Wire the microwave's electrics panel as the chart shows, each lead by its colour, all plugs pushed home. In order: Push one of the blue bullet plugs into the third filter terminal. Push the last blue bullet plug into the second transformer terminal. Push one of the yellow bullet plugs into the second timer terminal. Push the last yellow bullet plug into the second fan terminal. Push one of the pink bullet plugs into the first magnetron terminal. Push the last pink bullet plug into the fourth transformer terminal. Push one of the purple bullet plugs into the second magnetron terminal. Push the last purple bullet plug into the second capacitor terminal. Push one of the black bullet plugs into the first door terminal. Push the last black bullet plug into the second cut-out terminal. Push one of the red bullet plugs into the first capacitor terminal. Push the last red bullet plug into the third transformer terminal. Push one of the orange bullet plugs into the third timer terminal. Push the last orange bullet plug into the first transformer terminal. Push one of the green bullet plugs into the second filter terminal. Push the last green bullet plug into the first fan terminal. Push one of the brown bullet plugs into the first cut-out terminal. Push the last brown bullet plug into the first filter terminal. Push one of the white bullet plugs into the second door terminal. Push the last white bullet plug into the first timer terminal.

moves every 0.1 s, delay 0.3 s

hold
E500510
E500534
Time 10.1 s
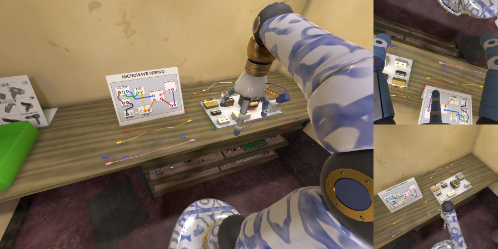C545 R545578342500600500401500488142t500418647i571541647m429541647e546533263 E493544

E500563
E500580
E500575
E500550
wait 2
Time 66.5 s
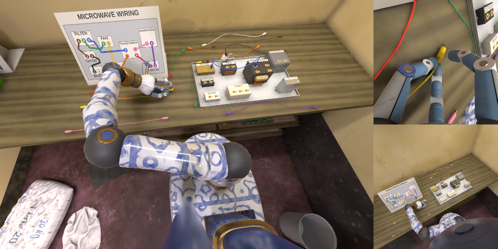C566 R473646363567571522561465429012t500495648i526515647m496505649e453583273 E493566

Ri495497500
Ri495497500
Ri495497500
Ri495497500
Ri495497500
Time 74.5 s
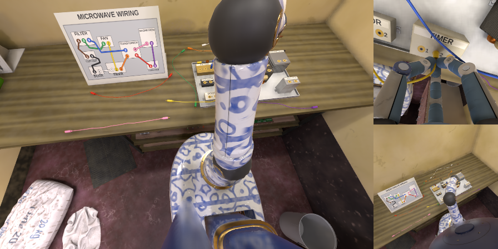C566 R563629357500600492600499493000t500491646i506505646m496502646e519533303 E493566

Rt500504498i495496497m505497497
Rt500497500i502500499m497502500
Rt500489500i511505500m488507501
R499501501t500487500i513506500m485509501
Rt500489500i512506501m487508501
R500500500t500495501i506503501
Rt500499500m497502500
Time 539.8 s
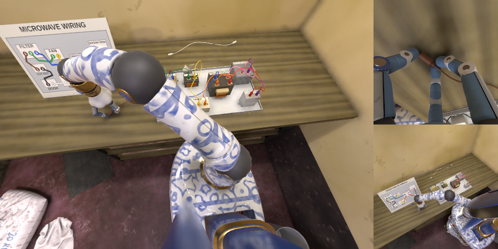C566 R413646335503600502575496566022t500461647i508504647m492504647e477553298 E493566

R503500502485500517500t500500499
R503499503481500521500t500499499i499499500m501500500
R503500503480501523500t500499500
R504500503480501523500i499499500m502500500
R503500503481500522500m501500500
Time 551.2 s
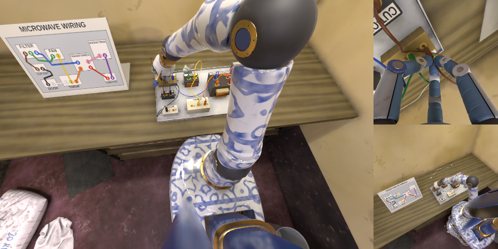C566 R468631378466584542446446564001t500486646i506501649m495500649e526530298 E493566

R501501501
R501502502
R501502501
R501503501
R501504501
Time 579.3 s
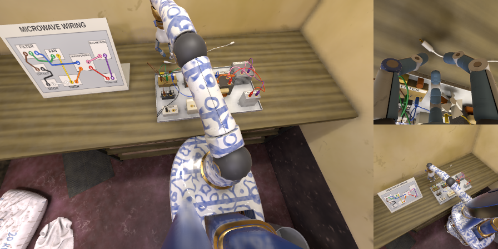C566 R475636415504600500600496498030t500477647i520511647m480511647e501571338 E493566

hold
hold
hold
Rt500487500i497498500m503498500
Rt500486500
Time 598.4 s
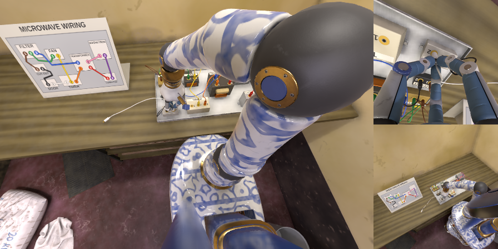C566 R484633333491600500401491493004t500490647i509505647m491505647e528526278 E493566

hold
hold
hold
R500499500t500502500i499499500m501499500
Rt500506500i496497500m504497500
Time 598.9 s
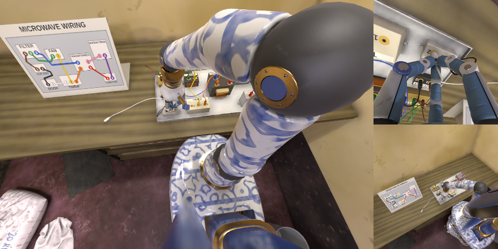C566 R484633333491600500401491493004t500490647i509505647m491505647e528526278 E493566

R500499500
Rt500500499i495497500m505497500
R501502501t500506497i494497497m506496497
R501505502t500510495i490495494m509494494
R501508501
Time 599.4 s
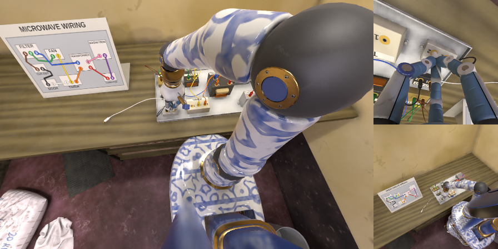C566 R484633333491600500401491493001t500492648i508504648m493505648e528526278 E493566

R500510500
R500512500
R499514500
R499514500t500509496i489493494m511493494
R499510500
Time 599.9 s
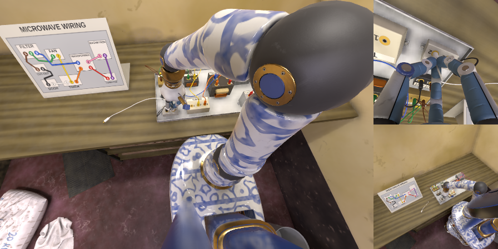C566 R484634334491600501401491493001t500493647i508505647m493505647e528526279 E493566

R499505501
R499500500
R499499500t500509496i488492493m512493493
Rt500510495i486491492m514492492
Rt500512494i485491491m515492491
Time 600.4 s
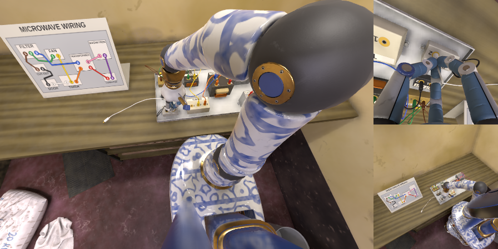C566 R485634334491600500401491493001t500494647i508506647m492505647e528526279 E493566

hold
Rt500513493i483490490m517491490
R500502500t500514493i482490489m518490489
R501503501t500515492i481489488m519490488
R501506501
R500509500
R500512500
R499515500
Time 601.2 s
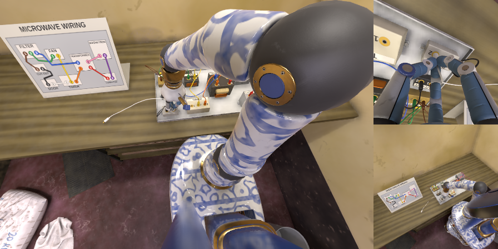C566 R485634334491600500401491493000t500495647i508505648m493504648e528526279 E493566

R499515500
R499514500
R499508501t500511494i484490490m516490490
R499503501t500510495i485491492m514491492
R499502500i484491491m515491491
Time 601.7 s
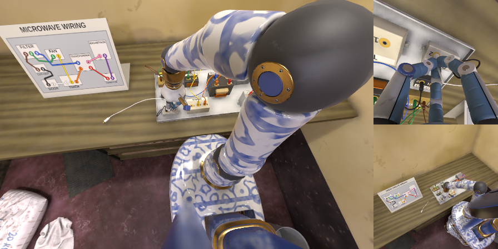C566 R485635334490600501401490493000t500496646i508505647m493505647e527526280 E493566

R500502500t500512494i483490490m516490490
Rt500513493i482490489m518489489
Rt500514492i481489487m519489487
hold
Rt500506495i487493491m512493491
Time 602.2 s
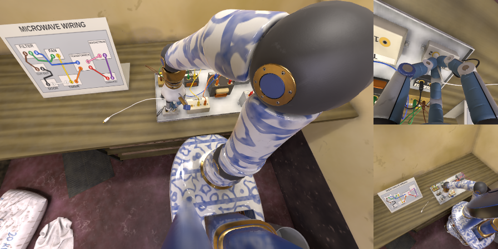C566 R485634334491600500401491493000t500495647i508505648m492505648e528526279 E493566

Rt500493499i501501497m498501497
Rt500484500i510506499m489506499
Rt500483501i512507500m488507500
Ri511507501m489506501
Rt500496500i505503501m495503501
Ri501501500
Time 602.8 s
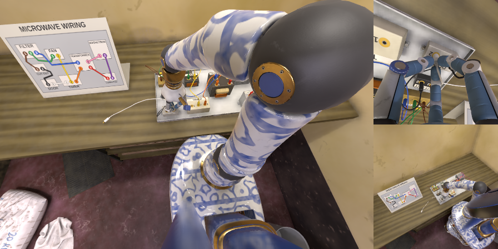C566 R485635334491600500401491493014t500484646i513507646m487507646e528526279 E493566

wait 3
R500499500
R500498500
R500492500
R500485500
R500480500500500499500
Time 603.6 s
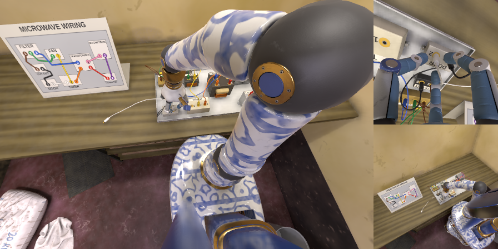C566 R485635334491600500401491493031t500477646i520512646m480512647e528526279 E493566

R500479500500500498500
R500478500500500498500
R500477500500500498500
R500477500500500498500
R499478500499500498500
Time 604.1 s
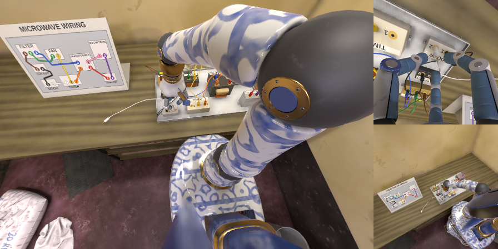C566 R485626334493600501401493493031t500477646i520512646m480512647e529525275 E493566

R500486500
R500495500500500499500
hold
hold
R500508501
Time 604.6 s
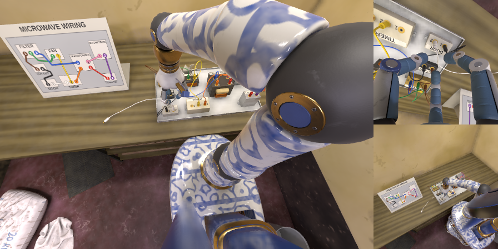C566 R485616334495600500400495493031t500477646i520512646m480512647e531525271 E493566

R499515501500500499500
R499519500500500498500
R499519499500500498500
R500518499
R500516500500500499500
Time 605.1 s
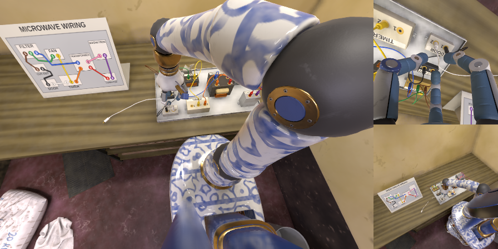C566 R485620334497600500400497493031t500477646i520512646m480512647e530525273 E493566

R500515500500500499500
R499514500500500499500
R500514500500500499500
R500514500
R500509500
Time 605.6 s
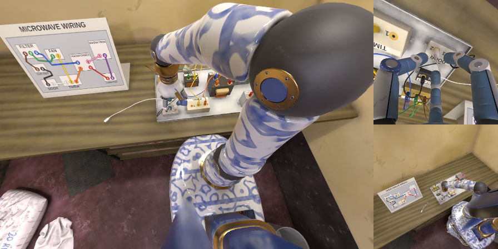C566 R485629334499600500400499493031t500477646i520512646m480512647e528526278 E493566

hold
hold
hold
Rt500505500i496498500m505497500
hold
Rt500505500i496498500m505497500
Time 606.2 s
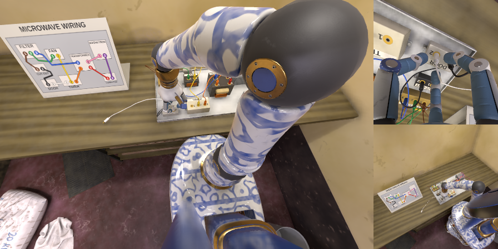C566 R485634334500600500400500493031t500477646i520512646m480512647e526526281 E493566

Rt500505500i496497500m505497500
Rt500505500i496497500m505497500
Rt500505500i496497500m505497499
Rt500505500i496498500m505497499
Rt500505500i496498500m505497500
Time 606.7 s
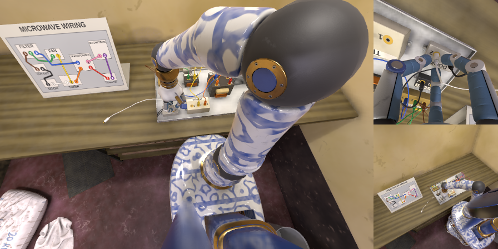C566 R485634334500600500400500493017t500484647i515509647m486508647e526526281 E493566

Rt500505500i496498500m504498500
Rt500505500i496497500m504498500
Rt500500499i495497500m501500500
Rt500505497i493496496m507496496
Rt500511495i487493492m514492492
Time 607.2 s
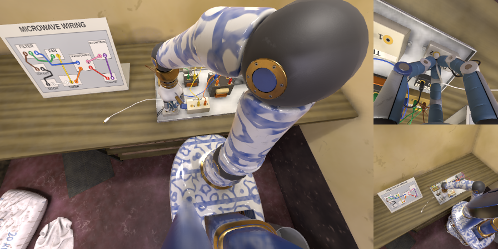C566 R485634334500600500400500493004t500491647i510506647m492505647e526526281 E493566

Rt500511495i487493492m514492492
hold
Ri488492492m514492491
Rt500506497i493496495m509495495
hold
hold
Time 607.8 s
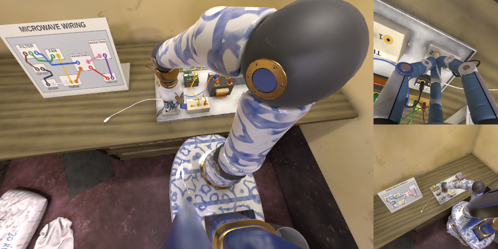C566 R485634334500600500400500493000t500493647i508505647m493504647e526526281 E493566

R500501500i492495496
R499502500t500507496i491495495
R499505500t500508496i490494495m511494494
R500507500t500509496i489493494m512493493
R500509500t500510495i488493493m513493492
R500510500i487492492m514493491
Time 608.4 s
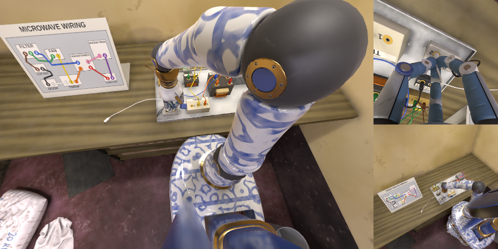C566 R484634334500600500400500493001t500493647i509505647m493504647e526526281 E493566

R500512500t500512494i486492492m514492491
R500514499i484491491m515492490
R500514499t500513493i483491490m516491490
R499513499
R499508500
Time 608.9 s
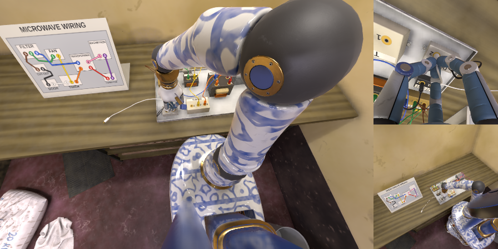C566 R484635334500600501400500493000t500493646i509505646m494503646e526526282 E493566

R499503499
R500503499
R500503499
hold
hold
